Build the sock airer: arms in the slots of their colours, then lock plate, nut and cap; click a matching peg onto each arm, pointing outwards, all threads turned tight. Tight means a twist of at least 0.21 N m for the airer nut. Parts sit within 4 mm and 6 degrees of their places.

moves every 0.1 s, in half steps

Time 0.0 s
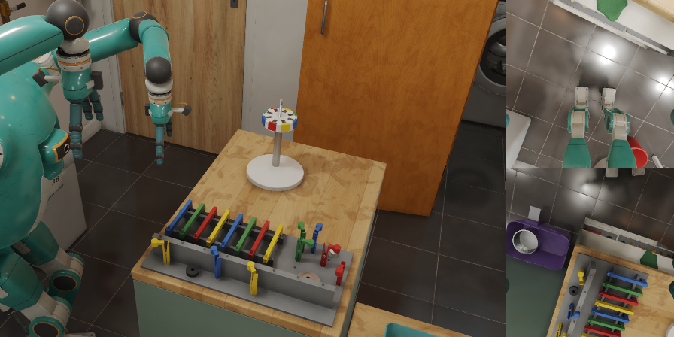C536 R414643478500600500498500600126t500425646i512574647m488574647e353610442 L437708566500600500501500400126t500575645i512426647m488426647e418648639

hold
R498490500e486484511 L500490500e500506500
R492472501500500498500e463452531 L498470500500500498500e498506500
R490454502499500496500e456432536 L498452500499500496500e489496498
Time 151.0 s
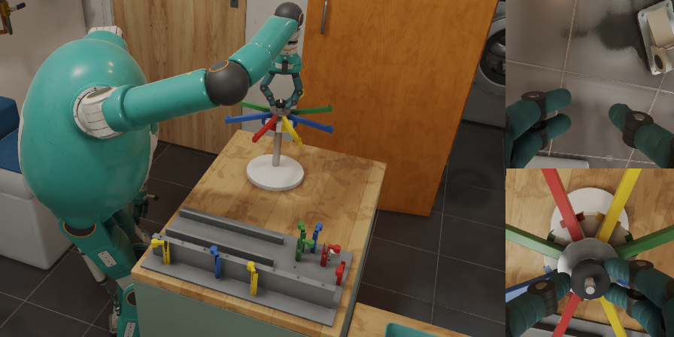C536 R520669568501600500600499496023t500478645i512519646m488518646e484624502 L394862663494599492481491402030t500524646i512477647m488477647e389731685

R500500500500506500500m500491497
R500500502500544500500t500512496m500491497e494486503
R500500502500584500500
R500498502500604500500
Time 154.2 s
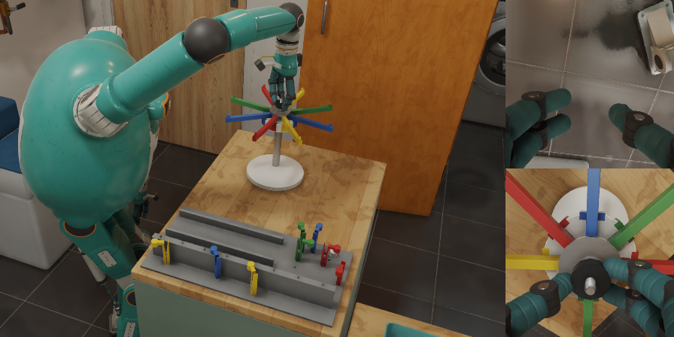C536 R520669568501600499469501595020t500480644i512518646m488516646e472604509 L394862663494599492481491402030t500524646i512477647m488477647e389731685

R498498500502570500500
R498498500500544500500
hold
R498498502500504500500
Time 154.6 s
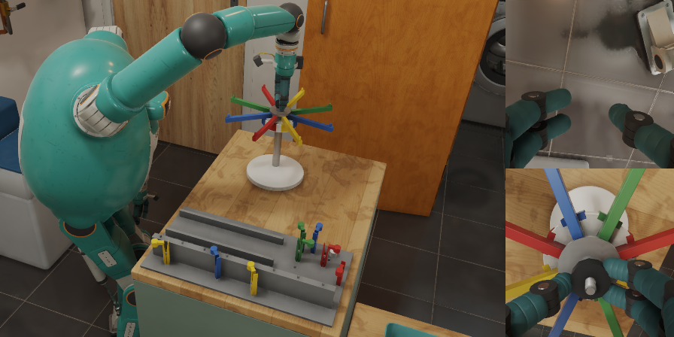C536 R520669567501600500501500600021t500479644i512518646m488517646e471602510 L394862663494599492481491402030t500524646i512477647m488477647e389731685

hold
R498500502500506500500
R496500503500524500500
R496498503500540500500
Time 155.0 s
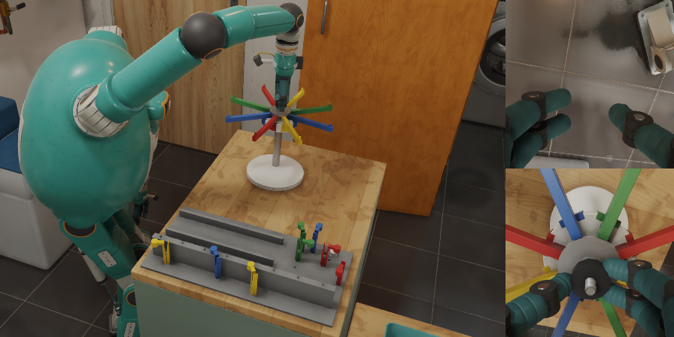C536 R520669567501600500508500600021t500479645i512518646m488517646e471601511 L394862663494599492481491402030t500524646i512477647m488477647e389731685

R498498502500532500500
Ri500477490m500474488
hold
hold
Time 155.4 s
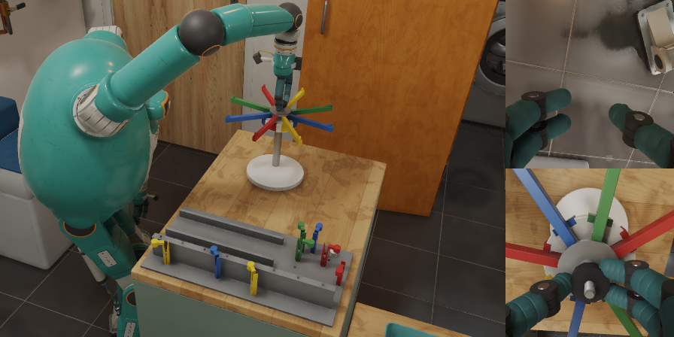C536 R520669567501600499521500598020t500479644i512515646m488518646e470601511 L394862663494599492481491402030t500524646i512477647m488477647e389731685

R502498500502522500500e493490509
R502500500502542500500
R504498499500532500500i500479491
R504498499
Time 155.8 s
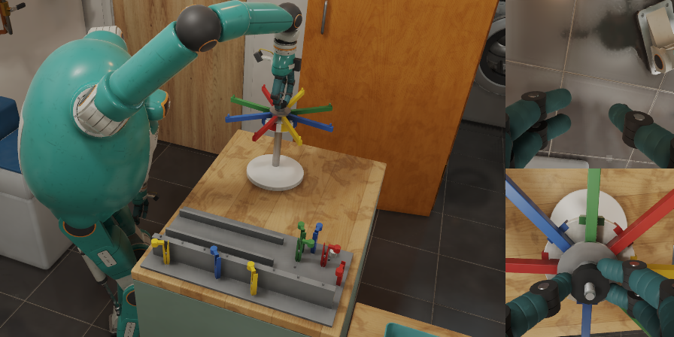C536 R519669568501600500539500592019t500480644i512514645m488518646e469599513 L394862663494599492481491402030t500524646i512477647m488477647e389731685

R504500499500504500500
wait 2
Rt500524489i500486494m500479491
Rt500508497i500495498m500492498
Rt500499500i500501500m500501500
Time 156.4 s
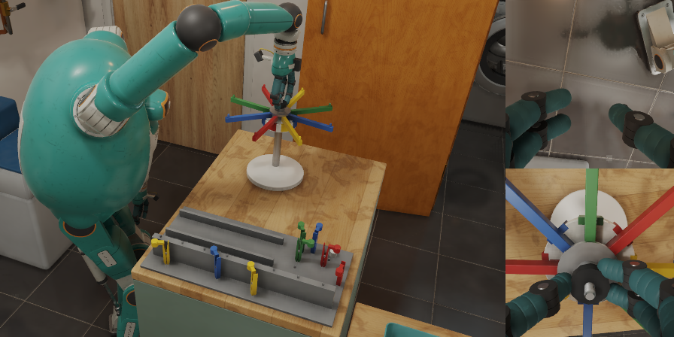C536 R519669568501600500540500592021t500479645i512514646m488519646e469599513 L394862663494599492481491402030t500524646i512477647m488477647e389731685

Rt500498500i500502500m500502500
Rt500497500i500503500m500503500
Ri500503500
Rm500502500
R502500500
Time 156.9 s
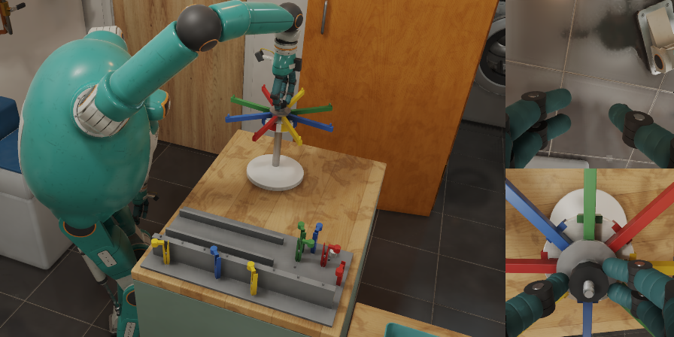C536 R520669568501600500540500591028t500475645i512518646m488522646e469599513 L394862663494599492481491402030t500524646i512477647m488477647e389731685

R502496500t500502500
R500484500
R501468496500498500500t500502501i500501500m500497500
R509450472500492502500t500503500i500498500
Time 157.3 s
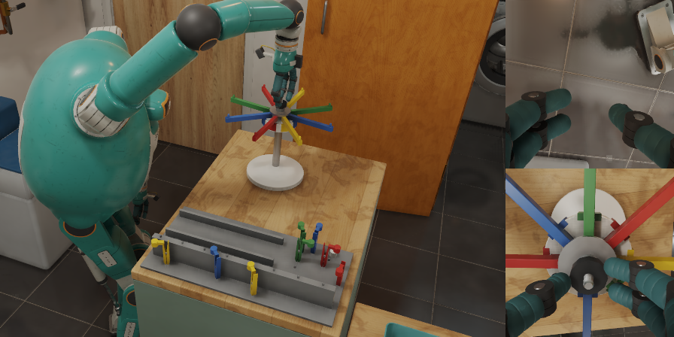C536 R520666567501600500540500592027t500477645i512519646m488522646e468598513 L394862663494599492481491402030t500524646i512477647m488477647e389731685

R523444443500486502500t500512496i500490497m500490497
R534462415501480504500t500522491i500482494m500482494
R543488397499474506500t500502500i500499500m500498500
R546512390499472506500t500493504i500508503m500505503
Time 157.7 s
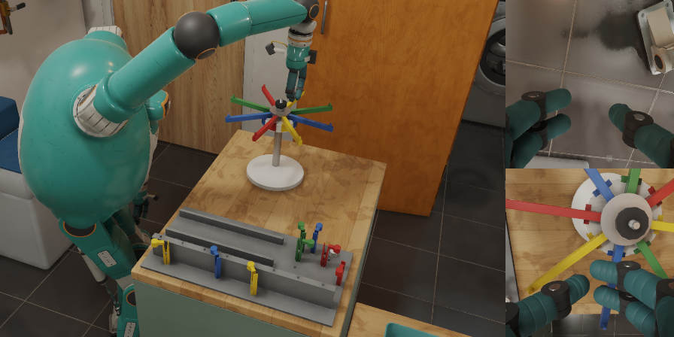C536 R527658551498600500527501596000t500492640i512508643m488509643e469601505 L394862663494599492481491402030t500524646i512477647m488477647e389731685

R544522393499472504500
R544530393499472504500
R545534395499474504500
R543542395499474504500m500501500
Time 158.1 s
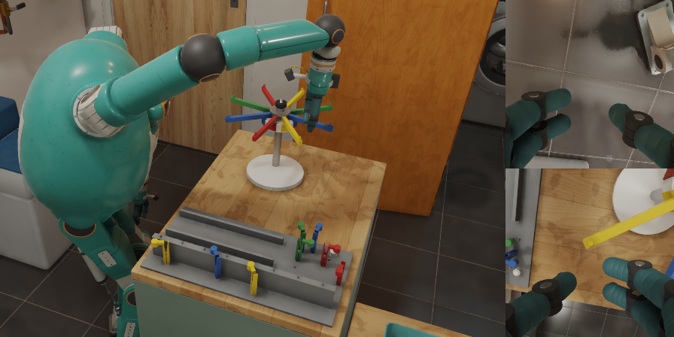C536 R537664528494600499507502600021t500481646i512519647m488518647e473609497 L394862663494599492481491402030t500524646i512477647m488477647e389731685

R543546397496474503500
R541552399496474503500
R540556406496474503500
R539564408496476503500
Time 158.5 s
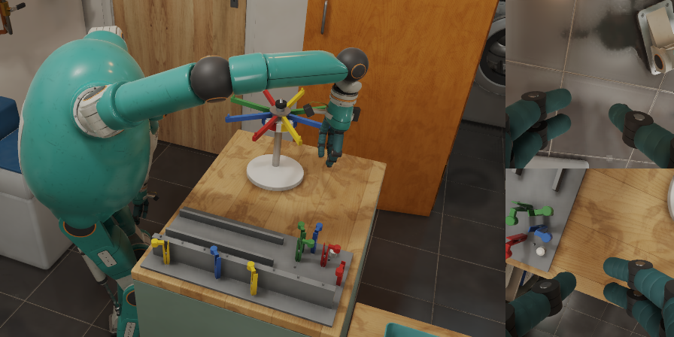C536 R546675507491600496488503599021t500480646i512519647m488519647e478619494 L394862663494599492481491402030t500524646i512477647m488477647e389731685

R535570413496478503500
R533580421498480502500
R529586432498482502500
R522582451498486500500
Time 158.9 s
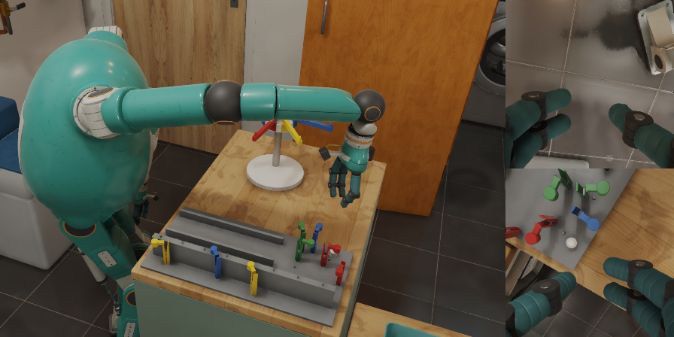C536 R554691490489599493473504596021t500480646i512519647m488519647e485634495 L394862663494599492481491402030t500524646i512477647m488477647e389731685

R513570471498492500500
R506550487498496498500
R503532495
R502512498
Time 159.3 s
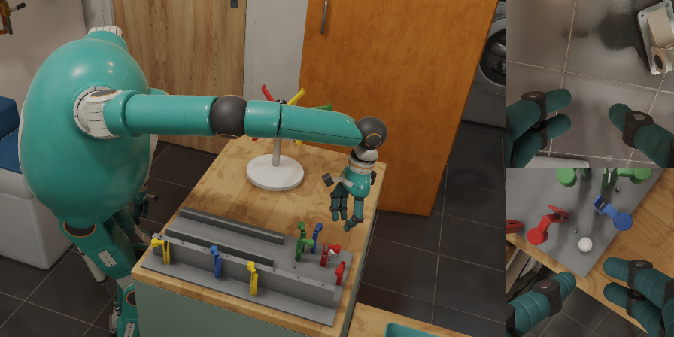C536 R556703486490599492469505595021t500480646i512519647m488519647e487640494 L394862663494599492481491402030t500524646i512477647m488477647e389731685

R500504500
R500500500
hold
hold
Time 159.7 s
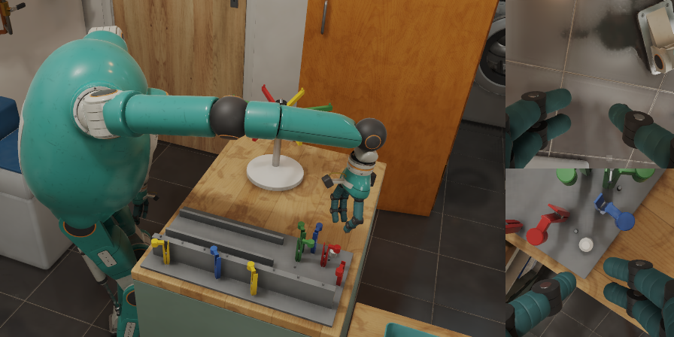C536 R556704486490599492469505595021t500480646i512519647m488519647e487640494 L394862663494599492481491402030t500524646i512477647m488477647e389731685

R497510492504500499500
R491524483506500499500
R489542482506502501500e495510483
R492554487
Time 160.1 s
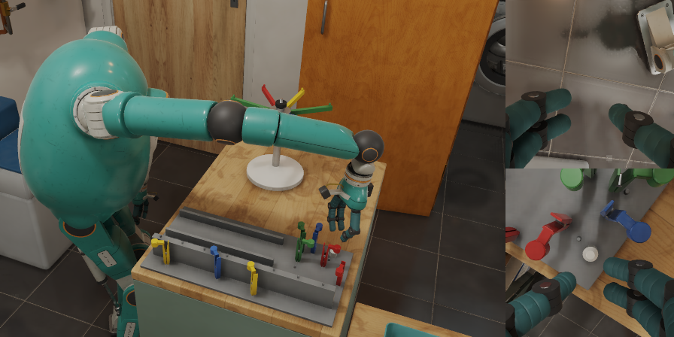C536 R554710483490599495470501595021t500480646i512519647m488519647e486642491 L393862663494599492481491402030t500524646i512477647m488477647e389731685

R493558493504500499500
R493556497
R495548497
R496538499t500505500i500495500m500495500
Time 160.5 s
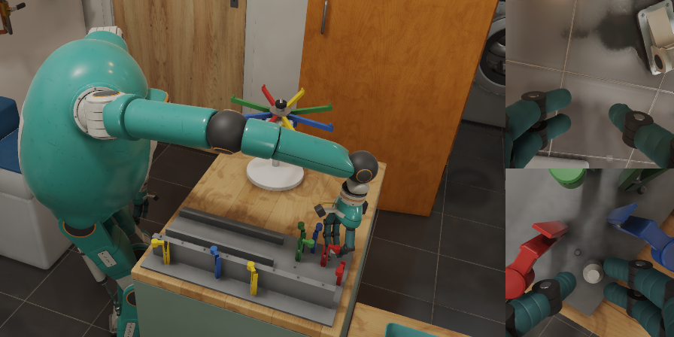C536 R553721482490599497469500595021t500480646i512519647m488519647e486646489 L394862663494599492481491402030t500524646i512477647m488477647e389731686

R498524500
R498516500t500506500i500494500m500494500
R500508500t500506500i500494500m500494500
Rt500502499i500498499m500498499
Rt500506497i500496498m500496498
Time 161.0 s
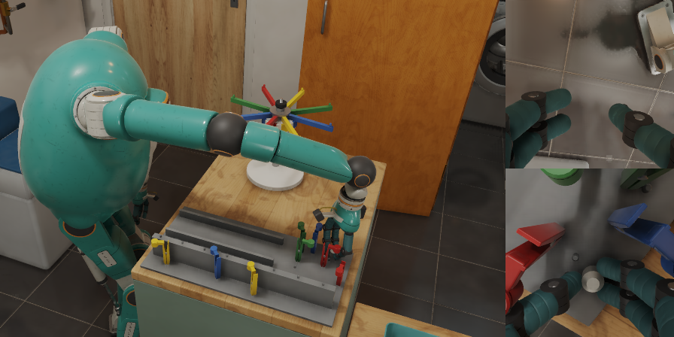C536 R552724482490599497469500595010t500486646i512514647m488513647e486647488 L394862663494599492481491402030t500524646i512477647m488477647e389731685

Rt500509496i500493497m500493497
Rt500510495i500492497m500492497
Rt500510496
Rt500508497i500493498m500494498
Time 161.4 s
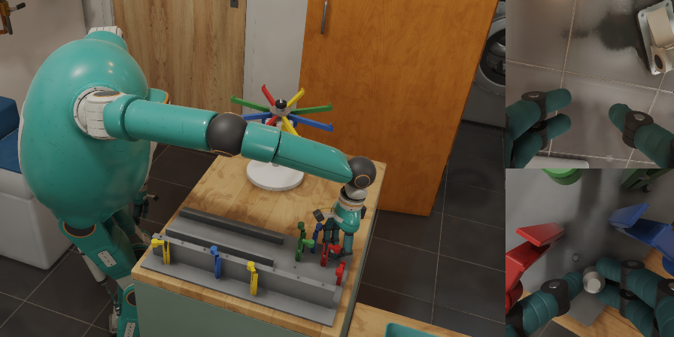C536 R552724482490599497469500595008t500488645i512513646m488512646e486647488 L394862663494599492481491402030t500524646i512477647m488477647e389731685

R502494500t500506498i500494498m500495499
R502488500
R502482502
R502480502m500495498
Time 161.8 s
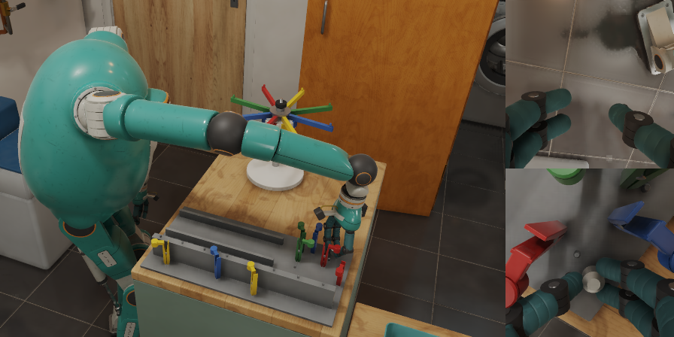C536 R553722482490599497469500595008t500487645i512513647m488512647e486647489 L394862663494599492481491402030t500524646i512477647m488477647e389731686

R502474502
R502462502
R500432502
R496404503
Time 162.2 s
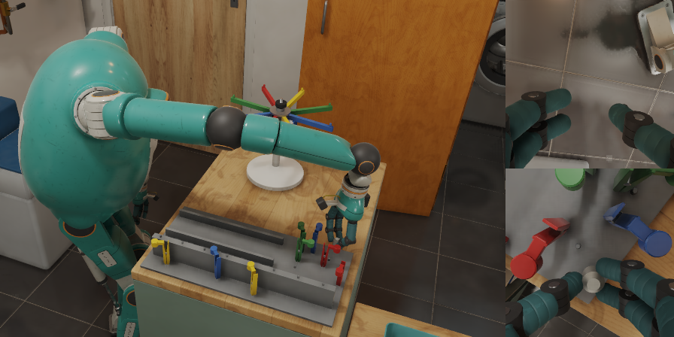C536 R553713482490599497469500595008t500487645i512513647m488512646e485643489 L394862663494599492481491402030t500524646i512477647m488477647e389731686

R494388511500496500500
R492386522500494500500
R486390539500490502500
R481396552500486502500
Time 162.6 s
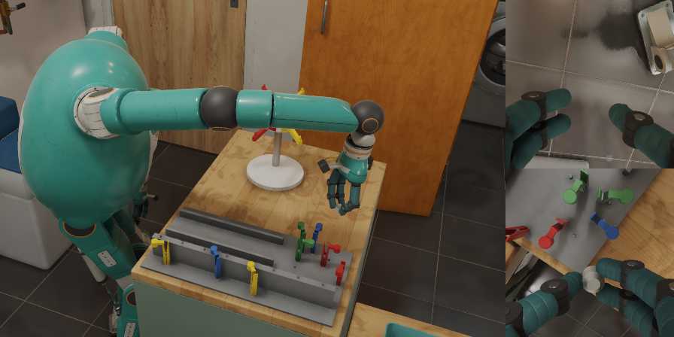C536 R551689487490599496465500594008t500487645i512513647m488512646e482631490 L394862663494599492481491402030t500524646i512477647m488477647e388731686

R477406567502482502500e478438516
R473416578502480502500
R467428589502478502500
R466438597502474502500
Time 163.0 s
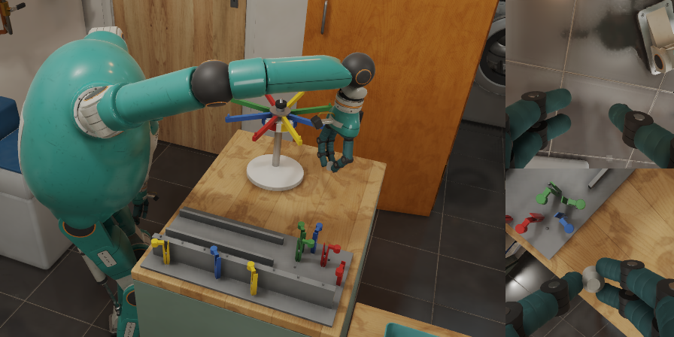C536 R545670503490599496452499588008t500487645i512513647m488512646e477618493 L394862663494599492481491402030t500524646i512477647m488477647e388731686

R463452602502474502500
R462462608502472502500
R462470610502472502500
R463476612503472504500
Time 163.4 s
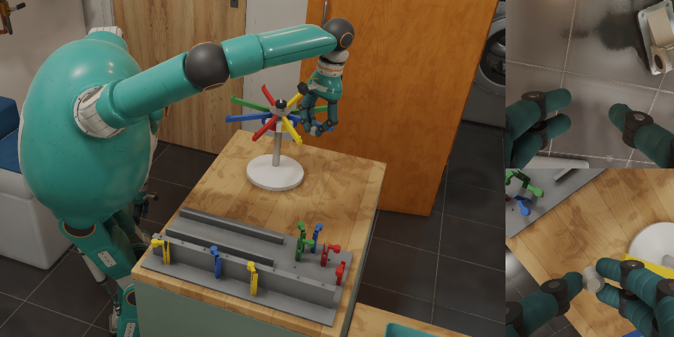C536 R537661525491599495435498576008t500487645i512513647m488512646e474611497 L394862663494599492481491402030t500524646i512477647m488477647e388731686

R461484612503470504500
R459490613502470502500e499478543
R460496610502472502500e500480547
R462500608502472502500e505486550
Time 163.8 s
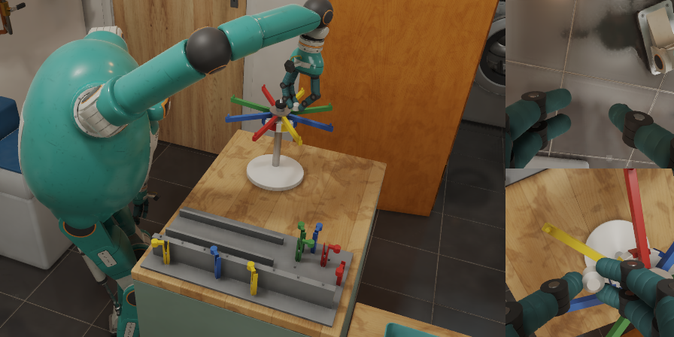C536 R527659549490599494420496560008t500487645i512513647m488512646e474607506 L394862663494599492481491402030t500524646i512477647m488477647e389731685

R468506595503476504500e508494545
R473506576502480502500
R482504550502486502500
R489502530502492502500
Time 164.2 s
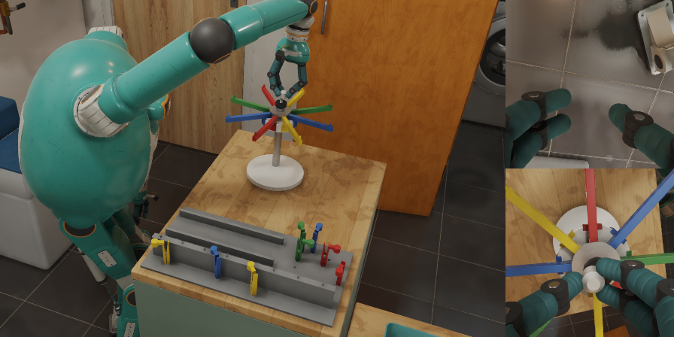C536 R521660566490599493412494548008t500487645i512513647m488512646e475606515 L394862663494599492481491402030t500524646i512477647m488477647e389731685

R496502513
hold
hold
hold
R500500500
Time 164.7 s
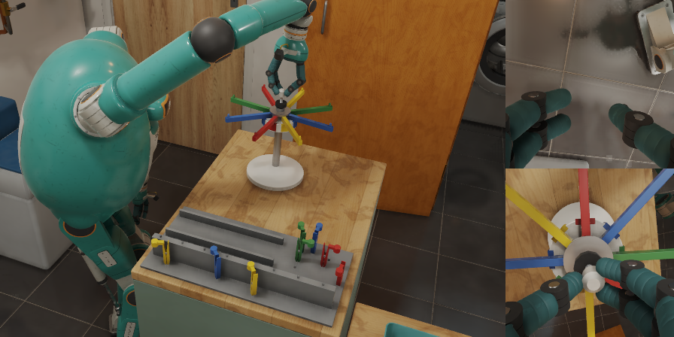C536 R520660567489599494412493547008t500487645i512513647m488512646e476606516 L394862663494599492481491402030t500524646i512477647m488477647e389731685

R500504500
R502508498502500498500
R502510498
R502510498
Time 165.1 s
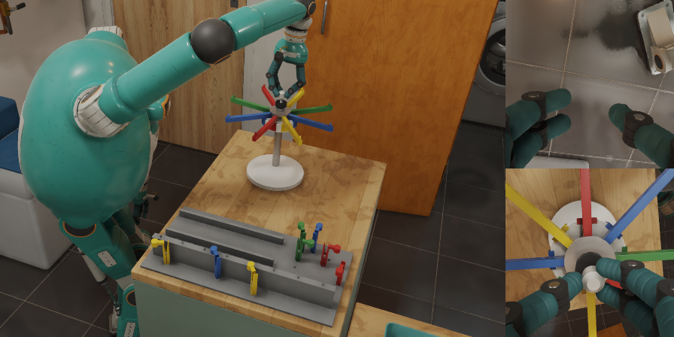C536 R521662567490599495412494546008t500487645i512513647m488512646e476606515 L394862663494599492481491402030t500524646i512477647m488477647e389731685

R500510500
R500508500
R500508500
R500508500
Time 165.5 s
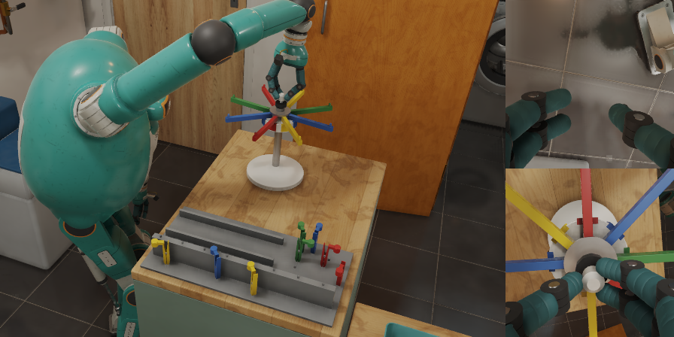C536 R521664567490599495412494546008t500487645i512513647m488512646e476607514 L394862663494599492481491402030t500524646i512477647m488477647e389731685

R500508500
hold
hold
R500500500502500498500
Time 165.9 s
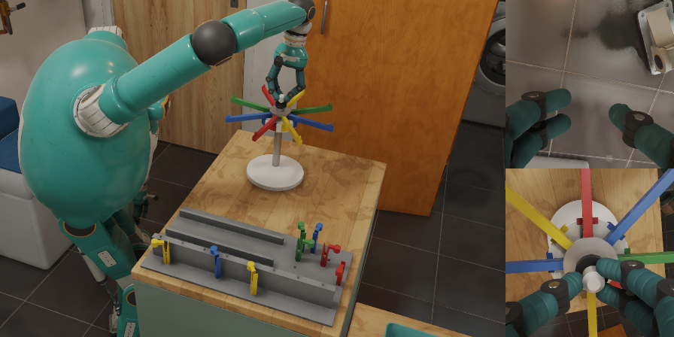C536 R521664567490599495412494546008t500487645i512513647m488512646e476607514 L394862663494599492481491402030t500524646i512477647m488477647e389731685

R500502500501498496500t500511495i500490496m500491496
R500508500t500518492i500485494m500486494
R500514500t500519491i500484493m500485494
R502518500t500520490i500483492m500484493
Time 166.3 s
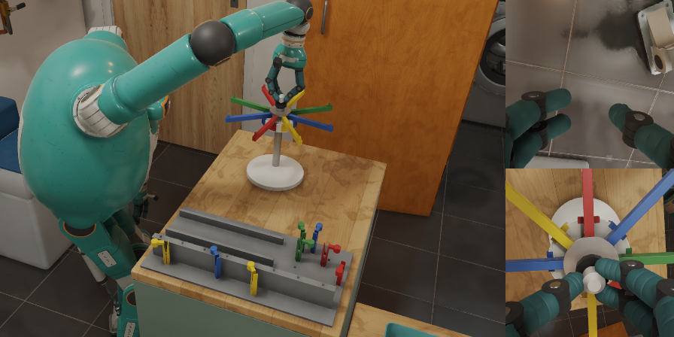C536 R521665567493600495411495546006t500488645i512512646m488511646e476607513 L394862663494599492481491402030t500524646i512477647m488477647e389731685

R502522500t500522488i500481491m500483492
Rt500524487i500480491m500481491
Rt500525485i500479490m500480490
hold
Ri500479491
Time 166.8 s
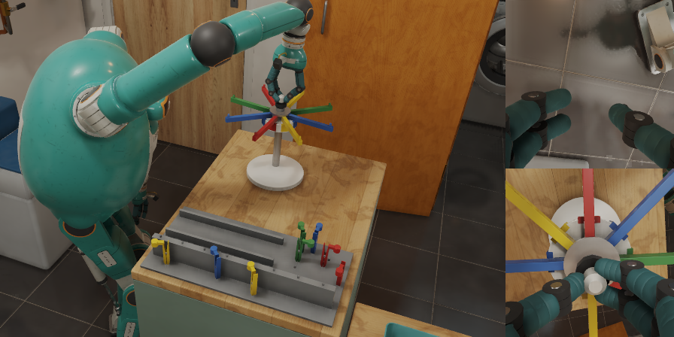C536 R521666567492600496411495546005t500490643i512512645m488511645e476607513 L393862663494599492481491402030t500524646i512477647m488477647e389731685

R500516500
R500510500
R500506500
R500500500
R500496500
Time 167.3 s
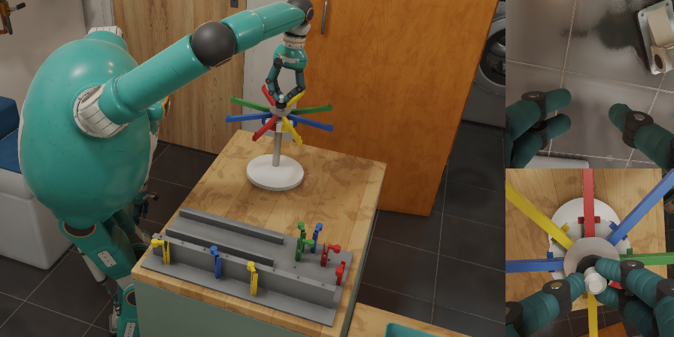C536 R521665567492600495411495546005t500490643i512512646m488511645e476607513 L393862663494599492481491402030t500524646i512477647m488477647e389731685

R500496500
Rt500520490i500482492m500484493
hold
Rt500522488i500480491m500482492
R500500500t500525486i500478490m500480491
Rm500480490
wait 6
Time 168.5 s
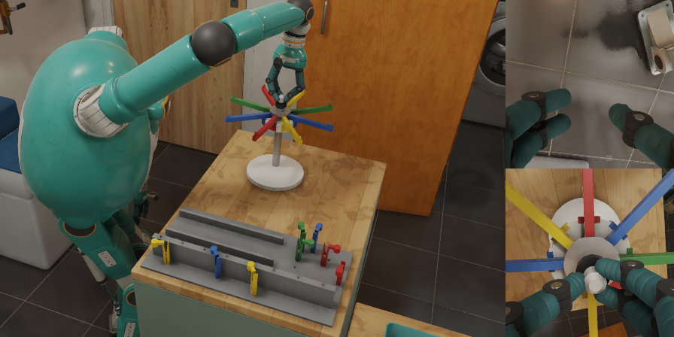C536 R521665567492600495411495546005t500489644i512513646m488511646e476607513 L394862663494599492481491402030t500524646i512477647m488477647e389731685

Rt500524487i500479490m500481491
Rt500512495i500490496m500491496
Rt500499500i500500501m500500501
Rt500498500i500502500m500502500
Rt500498500i500502500m500503500
Rt500497499i500503499m500504499
Rt500494500i500505500m500506500
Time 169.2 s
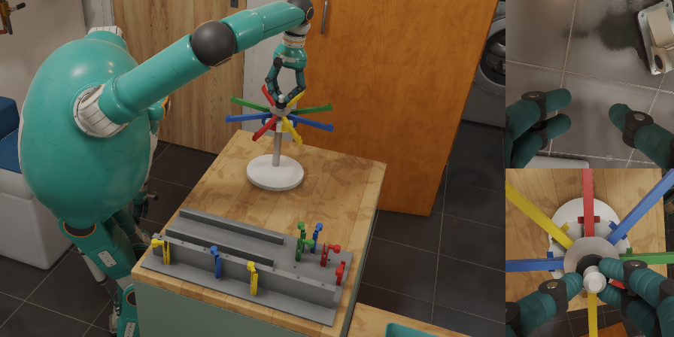C536 R521665567492600495411495546011t500486644i512516647m488514646e476607513 L394862663494599492481491402030t500524646i512477647m488477647e389731685

Rt500493501i500506500m500507500
Rt500495501i500504500
Ri500501500m500503500
Rm500501500
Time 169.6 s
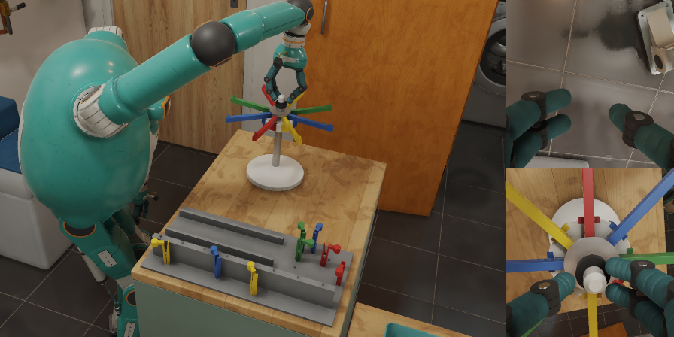C536 R521665567492600495411495546023t500480645i512520647m488520646e476607513 L394862663494599492481491402030t500524646i512477647m488477647e389731685

R500488500
R500470500
R504460479502512500500t500502500i500498500m500499500
R513464445504530499500t500510497i500492498m500492498
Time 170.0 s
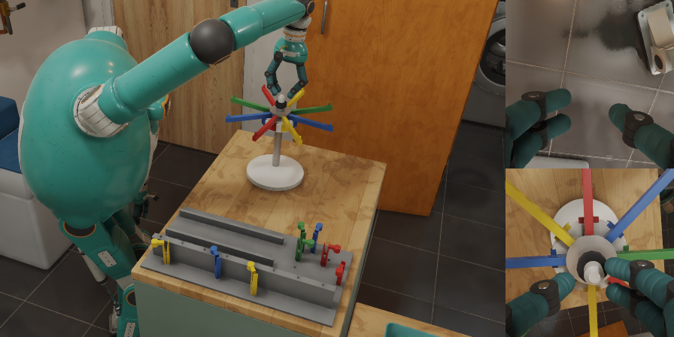C536 R521660566492600496413495548023t500480645i512520647m488520646e475606513 L394862663494599492481491402030t500524646i512477647m488477647e389731685

R523482411504546497500t500504499i500497499m500497499
R530504391504556497500t500511496i500490497m500491497
R531522385506562497500t500495502i500503501m500502501
R531530385506564497500e473514426
